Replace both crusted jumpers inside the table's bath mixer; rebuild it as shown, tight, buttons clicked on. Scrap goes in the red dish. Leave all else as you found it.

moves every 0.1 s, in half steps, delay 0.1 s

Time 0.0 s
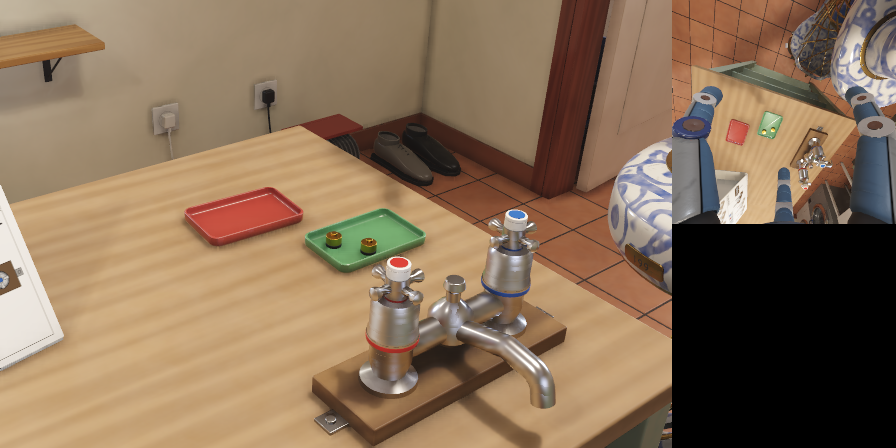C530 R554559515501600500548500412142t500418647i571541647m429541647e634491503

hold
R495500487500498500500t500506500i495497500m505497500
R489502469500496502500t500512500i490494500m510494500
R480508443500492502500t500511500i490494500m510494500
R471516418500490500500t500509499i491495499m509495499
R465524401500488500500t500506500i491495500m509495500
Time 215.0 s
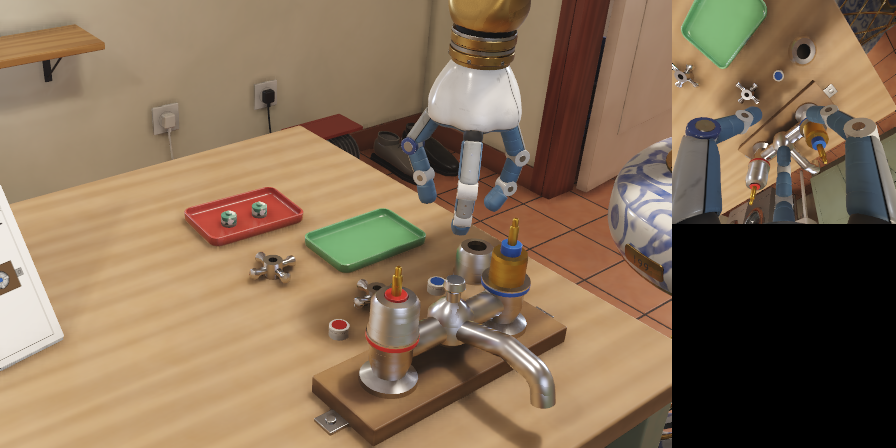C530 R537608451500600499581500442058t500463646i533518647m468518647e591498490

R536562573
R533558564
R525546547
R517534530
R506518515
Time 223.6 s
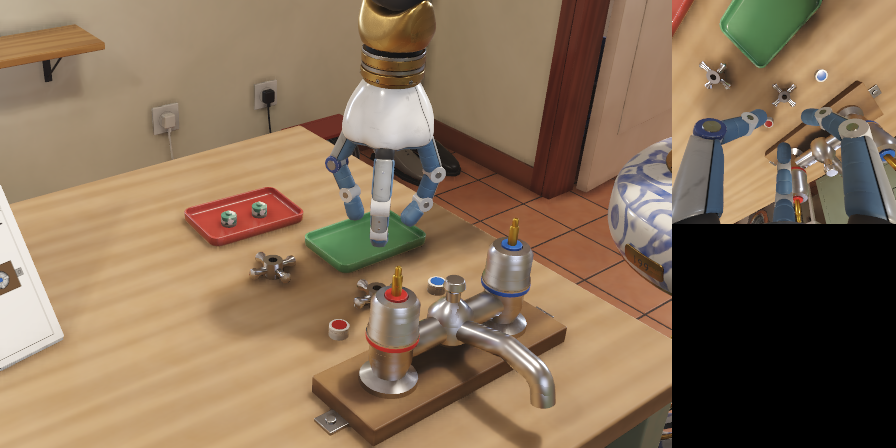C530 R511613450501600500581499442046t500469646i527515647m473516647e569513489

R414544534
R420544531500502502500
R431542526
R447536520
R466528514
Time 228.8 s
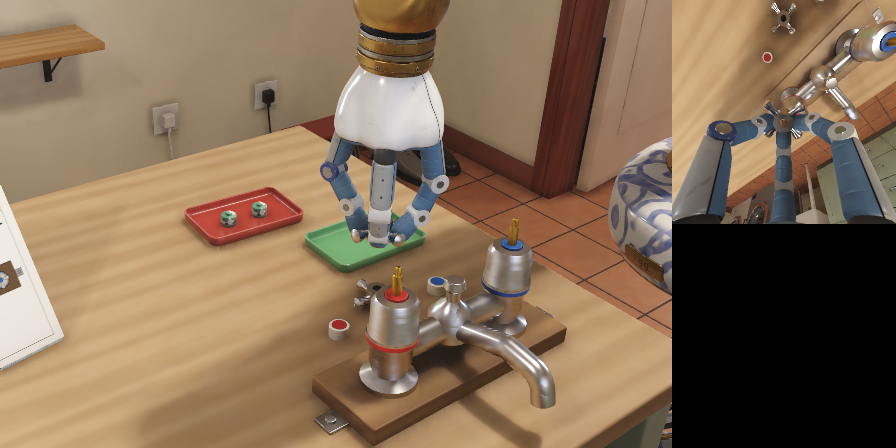C530 R515595413500600501581500442013t500480646i515510646m496502645e571516470

R515516476
R505516493
Rt500509496m506497496
hold
R500500500
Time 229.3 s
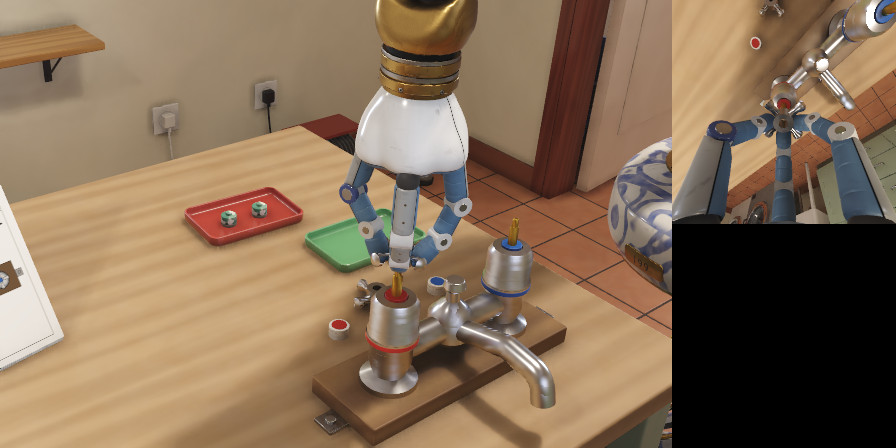C530 R517597410500600501581501441013t500480646i515510646m496502645e571517468

hold
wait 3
R500500502
R500504502
R500508502
R500510500t499509496i491492495m505496497
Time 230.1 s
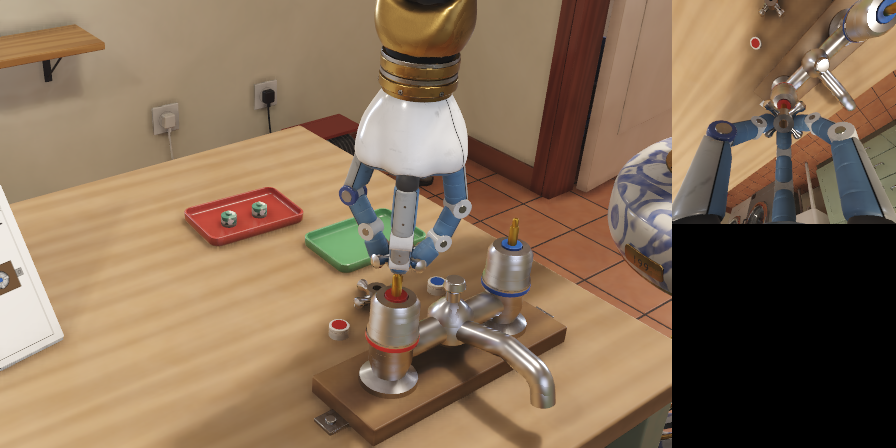C530 R517598410500600501581500441013t500480646i515510646m496502645e571517468

R500510500
R500510500
R500510500
R500510500
R502510500
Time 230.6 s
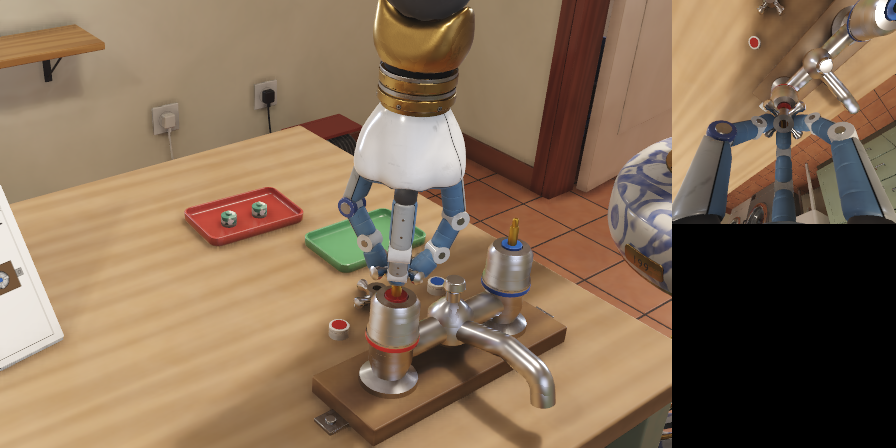C530 R517601410500600500581500441013t500480646i515510646m495502645e570518468

R502510500
R500510500
R500510500
R500510500
R500510502
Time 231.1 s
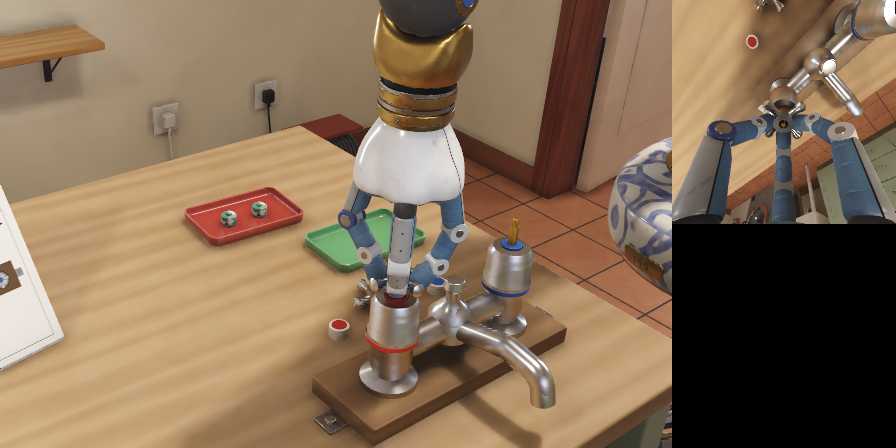C530 R517604410500600500581500441013t500480646i515510646m495502645e570519468

R500510502
R500508500
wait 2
Rt499507497i494494496m505498497
Rt500502499i498498499m502499499
R500500500498498500500t500499500i501500500m499500500
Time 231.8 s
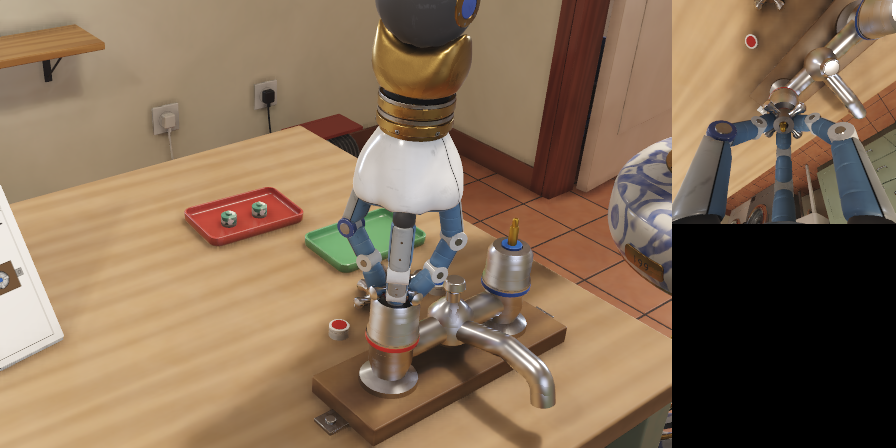C530 R517606410500600501581501441013t500480646i516510646m495503645e569519467

R500496500t500499500i501500500m499500500
R500480502t500498500i501501500m498501500
R500460504t500498500i502501500m498501500
R500444516t500494500i505503500m493504500
R500444536t500494501i506503501m487508501
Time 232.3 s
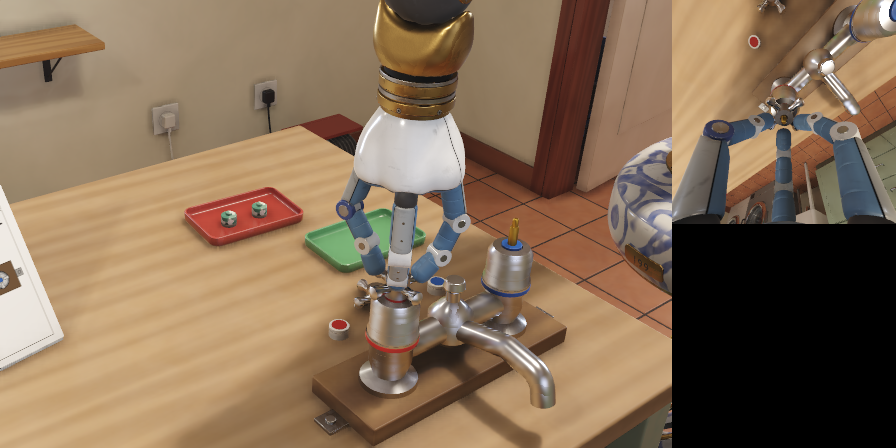C530 R517599411500600500581500442021t500476646i518512646m492504645e571516469

R498474566t500496501i504501501m486509501
R498510590t500500501
R497542598t500501500
R498560592m497501500
R498574584
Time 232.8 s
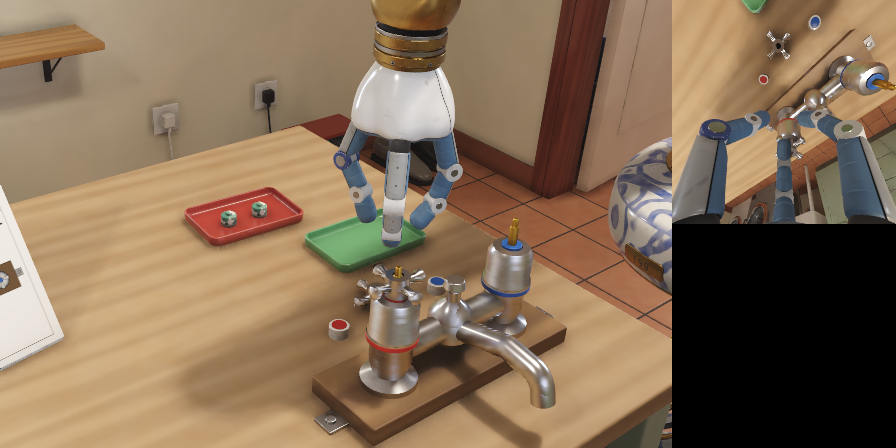C530 R517603432500600499581500442036t500474647i522513647m478513646e574509481

R498580574502502500500
R499586562
R499582548
R501568530
R501548512
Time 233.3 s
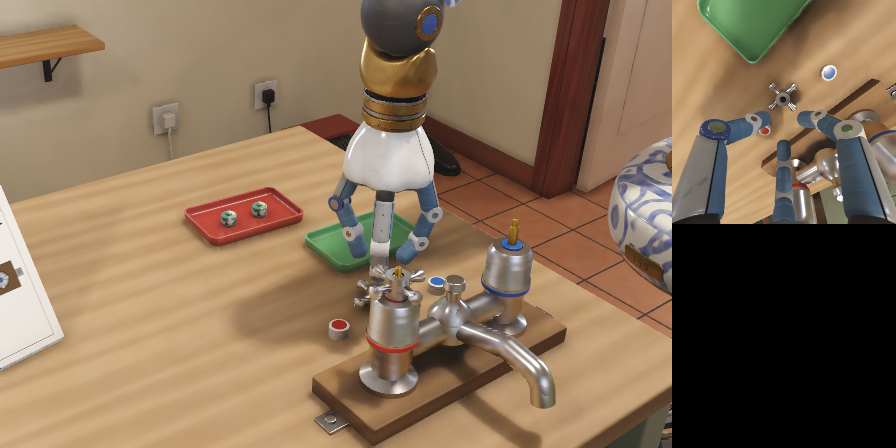C530 R516623447500600500581500441036t500474647i522513647m477513646e569513486

R500526504
R500508502500500500500
hold
R500500500
hold
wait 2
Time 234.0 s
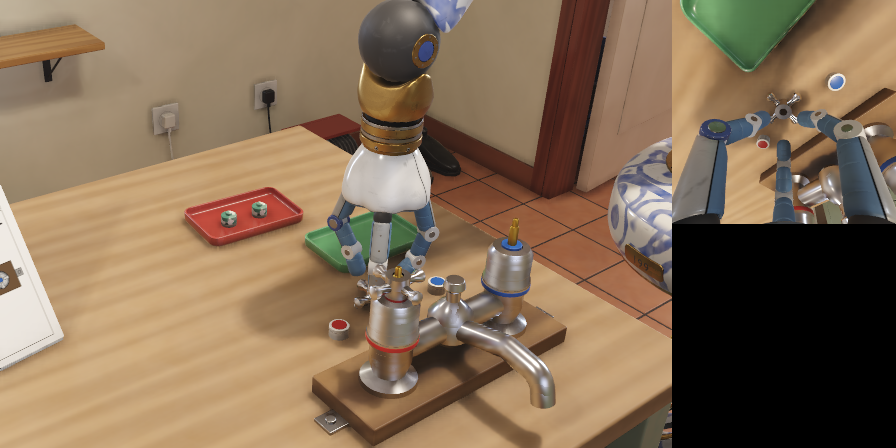C530 R516627447500600500581500441036t500474647i522513647m477513646e568514486

R498518500500506500500
R498534502500510500500t500503500i497498500m502499500
R498538502t500505500i495497500m504498500
R500528500t500505500
R500516500t500505500i495497500m504498500
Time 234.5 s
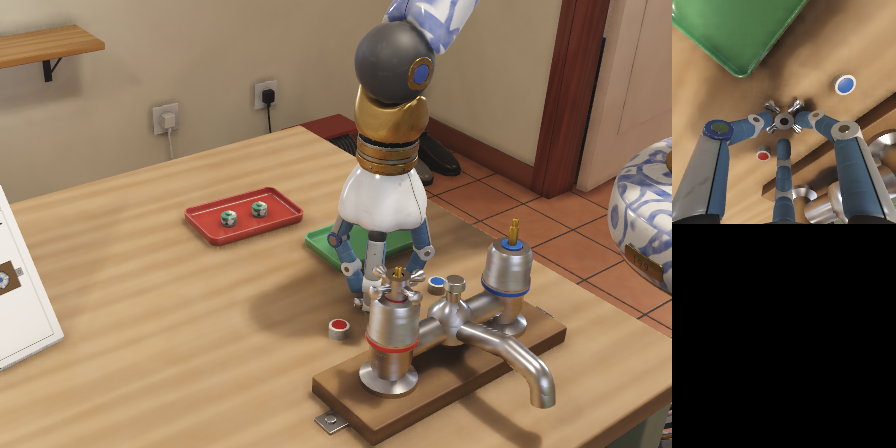C530 R516633447500600500578500438028t500478647i519511647m480511646e565517484

Rt500505500i495497500m504498500
Rt500503500i499499499m504498500
R500500500500498500500t500499500i500499499m504498500
Rm504498500
Rm504498500
